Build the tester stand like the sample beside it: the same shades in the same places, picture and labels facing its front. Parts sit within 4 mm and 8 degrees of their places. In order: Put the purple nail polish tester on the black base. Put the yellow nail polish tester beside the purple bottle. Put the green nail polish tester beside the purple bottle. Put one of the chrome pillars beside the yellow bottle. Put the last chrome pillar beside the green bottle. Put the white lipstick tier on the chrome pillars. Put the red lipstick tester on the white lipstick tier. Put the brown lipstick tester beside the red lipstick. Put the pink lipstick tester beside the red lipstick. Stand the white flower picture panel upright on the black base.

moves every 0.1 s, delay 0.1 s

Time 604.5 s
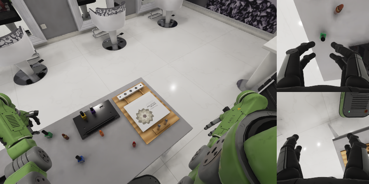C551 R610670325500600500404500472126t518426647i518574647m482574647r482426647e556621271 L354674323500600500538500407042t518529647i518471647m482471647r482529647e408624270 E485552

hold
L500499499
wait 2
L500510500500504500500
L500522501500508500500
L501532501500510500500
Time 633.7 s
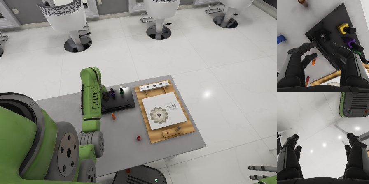C555 R642668255500600500404500527126t518426647i518574647m482574647r482426647e568619237 L446679354500600501533499594032t518524646i518476646m482476647r482524647e454633277 E516556

L551497485499481499500
L551499484500481499500
L550499484500481499500
L550499484500481499500
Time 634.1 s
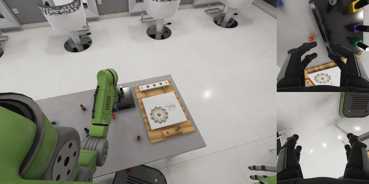C555 R642668255500600500404500527126t518426647i518574647m482574647r482426647e568619237 L468677348499600501506499600032t518524646i518476646m482476647r482524647e457635273 E516556

L550499484499481499500
L550499484499481499500
L550499485500481499500
L550499485500481499500
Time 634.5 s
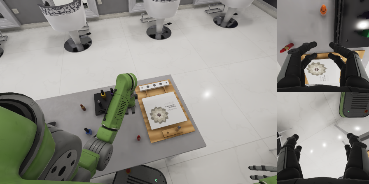C555 R642668255500600500404500527126t518426647i518574647m482574647r482426647e568619237 L490677341499600501477499597032t518524646i518476646m482476647r482524647e461636273 E516556

L550499484500481499500
L549499484500481499500
L550498484500481499500
L550498484499481499500
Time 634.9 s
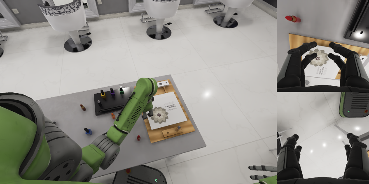C555 R641668255500600500404500527126t518426647i518574647m482574647r482426647e568619237 L512677335499600501451499587032t518524646i518476646m482476647r482524647e468637276 E516556

L550499484499481499500
L550499485500481499500
L549498485500481499500
L547498485500482499500
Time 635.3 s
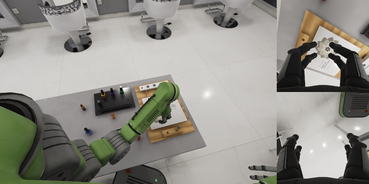C555 R641668255500600500404500527126t518426647i518574647m482574647r482426647e567619237 L534676328499600500429499570032t518524646i518476646m482476647r482524647e480635280 E516556

L545498486500483499500
L539498488500485498500
L532498490500487498500
L522498493500490499500
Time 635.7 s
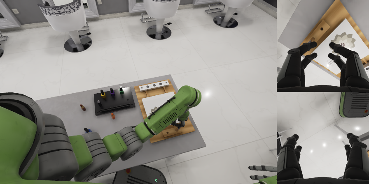C555 R641668255500600500404500527126t518426647i518574647m482574647r482426647e567619237 L552676323499600500414499551032t518524646i518476646m482476647r482524647e490631282 E516556

L514498495500493499500
L507499497
L504499498
hold
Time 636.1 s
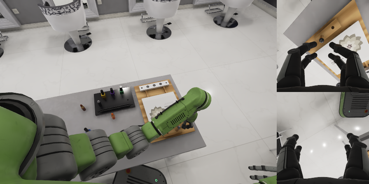C555 R641668255500600500404500527126t518426647i518574647m482574647r482426647e567619237 L558676321500600500410500544032t518524646i518476646m482476647r482524647e493630283 E516556

hold
L499500500
hold
L499499499
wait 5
L498499500
hold
hold
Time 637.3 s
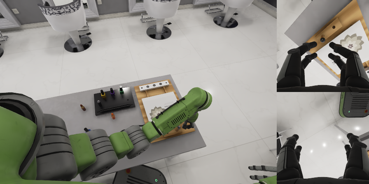C555 R641668255500600500404500527126t518426647i518574647m482574647r482426647e567619237 L559676321500600500410500544032t518524646i518476646m482476647r482524647e494630283 E516556

hold
L499509498
L499520498
L499526498
L499526499
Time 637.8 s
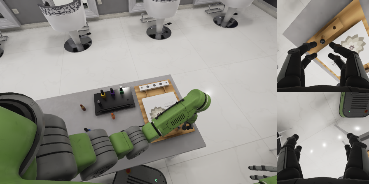C555 R641668255500600500404500527126t518426647i518574647m482574647r482426647e567619237 L559682321500600500410500544032t518524646i518476646m482476647r482524647e493631282 E516556

L499522500
L499515500
L498508499
hold
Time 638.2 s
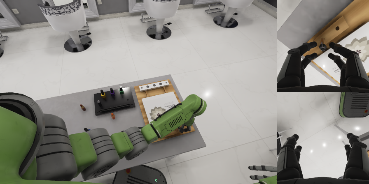C555 R641668255500600500404500527126t518426647i518574647m482574647r482426647e567619237 L559690321500600500410500544032t518524646i518476646m482476647r482524647e492632282 E516556

hold
hold
Lt500496501i500504501m500506500r500495500
hold
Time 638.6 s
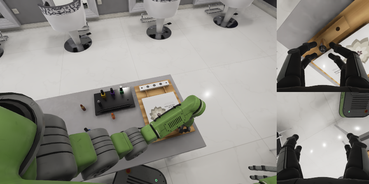C555 R641668255500600500404500527126t518426647i518574647m482574647r482426647e567619237 L559690321500600500410500544031t518523646i518477646m482477647r482523647e492632282 E516556

Lt500496500i500505500r500495500
Lt500494500i500506500m500506500r500495500
Lt500494500i500506500m500506500r500495500
Lt500495500i500506500m500506500r500495500
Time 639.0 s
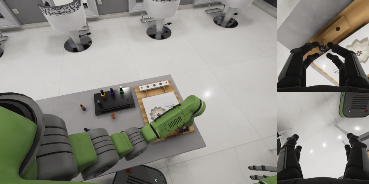C555 R641668255500600500404500527126t518426647i518574647m482574647r482426647e567619237 L559690321500600500410500544018t518517647i518483647m482484647r482517647e492632282 E516556

Lt500494500i500506500m500506500r500495500
Lt500499500i500501500m500506500r500495500
Li500501499m500506500r500494500
L499500500m500506500r500494500
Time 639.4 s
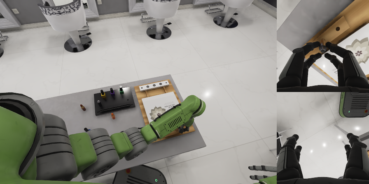C555 R641668255500600500404500527126t518426647i518574647m482574647r482426647e567619237 L559690321500600500410500544016t518515647i518484648m482491647r482511647e492632282 E516556

Lm500505500r500494500
Lt500498499i500502499m500502499r500497499
Lt500494498i500508497m500506497r500495497
Lt500493497i500510497m500508496r500493496
L499496499
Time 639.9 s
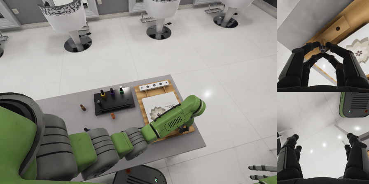C555 R641668255500600500404500527126t518426647i518574647m482574647r482426647e567619237 L559691321500600500410500544014t518514647i518484647m482494647r482507646e492632282 E516556

L499489499
L498478499t500494498
L498466500i500510496r500493497
L490460506500496500500t500493498i500511496m500508496r500492497
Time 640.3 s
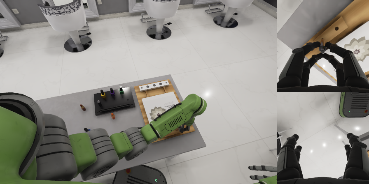C555 R641668255500600500404500527126t518426647i518574647m482574647r482426647e567619237 L558684321500600500410500544013t518514647i518485647m482495646r482507646e492631282 E516556

L477460514500491500500t500492497i500512495m500510495r500491496
L464469522500487501500t500491496i500513495m500511494r500490495
L456482528500484501500t500490496i500514494m500512494r500488494
L452493531500483501500i500515494
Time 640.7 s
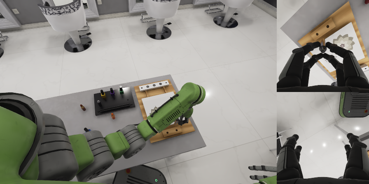C555 R641668255500600500404500527126t518426647i518574647m482574647r482426647e567619237 L548670328500600501405500531013t518514647i518485647m482495646r482507646e486631285 E516556

L450498531500482500500
L450499531500482500500
Re501501500 L451499531500482501500e480495507
L451499531500482501500
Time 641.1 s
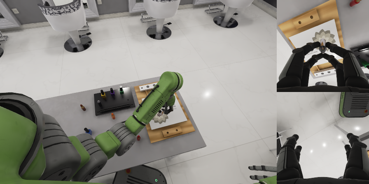C555 R641668255500600500404500527126t518426647i518574647m482574647r482426647e568620237 L527669341501600500400501505013t518514647i518485647m482495646r482507646e477632287 E516556

L451500531500482501500
L451501531500483501500
L451499531500483500500
L450499530500482500500
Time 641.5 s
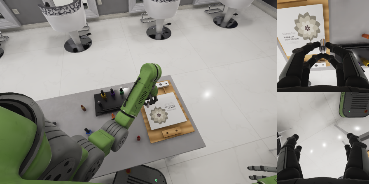C555 R641670255500600500404500527126t518426647i518574647m482574647r482426647e567621237 L506670355500600500402500479012t518514647i518485647m482495646r482507646e470633291 E516556

L451499531501482501500
L453502530501483501500
L455507528500484501500
L462515523500486500500
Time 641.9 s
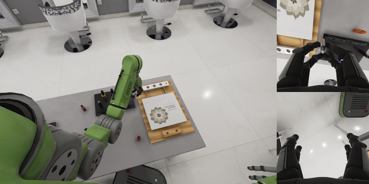C555 R642670255500600500404500527126t518426647i518574647m482574647r482426647e568621237 L486671367500600500411500454012t518514647i518485647m482495646r482507646e465632298 E516556

L474523516501491500500
L486525508501495500500
L495520502
L499512499
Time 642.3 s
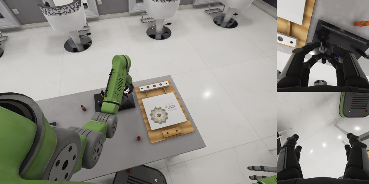C555 R642670255500600500404500527126t518426647i518574647m482574647r482426647e568621236 L477681374501600499417500444012t518514647i518485647m482495646r482507646e462633299 E516556

L500506498
L500503499
L500502499
hold
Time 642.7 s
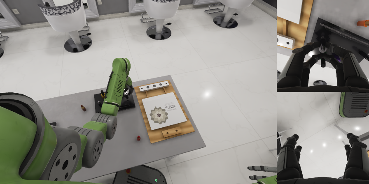C555 R641670255500600500404500527126t518426647i518574647m482574647r482426647e568621237 L476684374500600500417500444012t518514647i518485647m482495646r482507646e462634299 E516556

hold
hold
L499499499
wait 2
L500503498
L501507497501500501500
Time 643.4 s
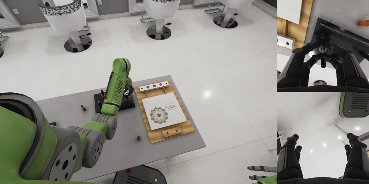C555 R641670255500600500404500527126t518426647i518574647m482574647r482426647e568621236 L476684374500600500417500444012t518514647i518485647m482495646r482507646e462634298 E516556

L501509498
L500509499
L499509499
L499508499
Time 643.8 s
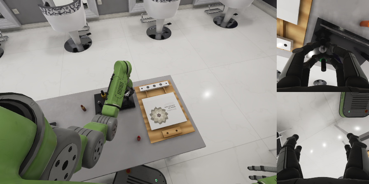C555 R641670255500600500404500527126t518426647i518574647m482574647r482426647e568621237 L477688373499600501417500444012t518514647i518485647m482495646r482507646e462635297 E516556

L499504499
hold
hold
L499503499
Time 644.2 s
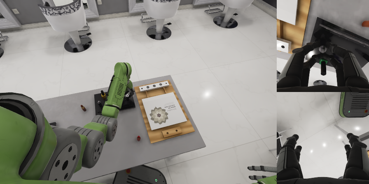C555 R642670255500600500404500527126t518426647i518574647m482574647r482426647e568621236 L477690373499600501417500444012t518514647i518485647m482495646r482507646e462635297 E516556

L499506499
L499505499
hold
hold
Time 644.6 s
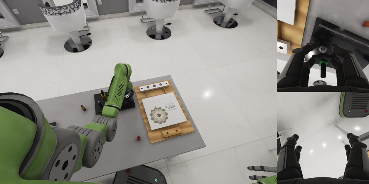C555 R641670255500600500404500527126t518426647i518574647m482574647r482426647e568621236 L477692373499600501417500444012t518514647i518485647m482495646r482507646e462635297 E516556

Lt500493497i500511496m500509496r500491496
Lt500497499i500504499m500503499r500497499
Lt500501500i500499500m500499500r500501500
Lt500501500i500499500m500499500r500501500
Lt500502500i500498500m500498500r500502500
Lt500502500i500498500m500498500r500502500
Lt500506500i500495500m500493500r500507500
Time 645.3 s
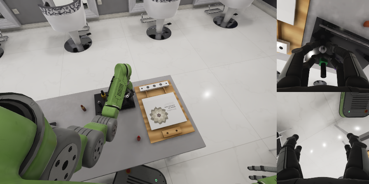C555 R641670255500600500404500527126t518426647i518574647m482574647r482426647e568621237 L477692373499600501417500444017t518516647i518483647m482493646r482509646e462635297 E516556

Lt500510500i500491500m500484500r500514500
Lt500507499i500493499m500485500
Lt500503499i500497499r500509500
Lm500495500
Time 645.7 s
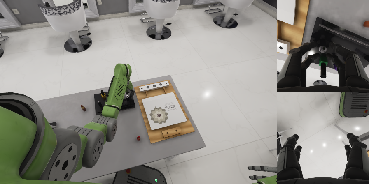C555 R641670255500600500404500527126t518426647i518574647m482574647r482426647e568621236 L477692373499600501417500444033t518525646i518476647m482479646r482521646e462635297 E516556

Lt500499500
L500498499r500501500
L499489499
L499478500
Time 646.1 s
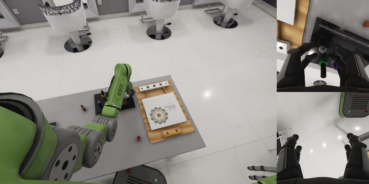C555 R641670255500600500404500527126t518426647i518574647m482574647r482426647e568621236 L477691373499600501417500444032t518524646i518476646m482477646r482523646e462635297 E516556

L498469500
L499465499
L499468499
L500474500
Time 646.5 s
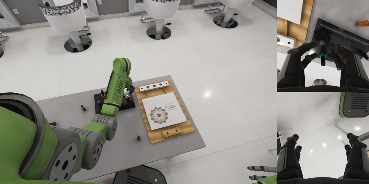C555 R641670255500600500404500527126t518426647i518574647m482574647r482426647e568621236 L477678373500600501417500444032t518524646i518476646m482476646r482524646e462633299 E516556

L499485500
hold
hold
hold
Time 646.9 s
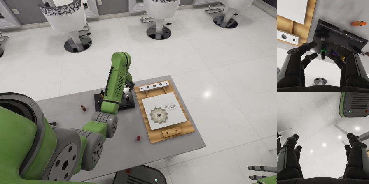C555 R641670255500600500404500527126t518426647i518574647m482574647r482426647e568621236 L477673373499600501417500444032t518524646i518476646m482476646r482524646e462632300 E516556

B501499498
B506492489
B515480472
B523468456
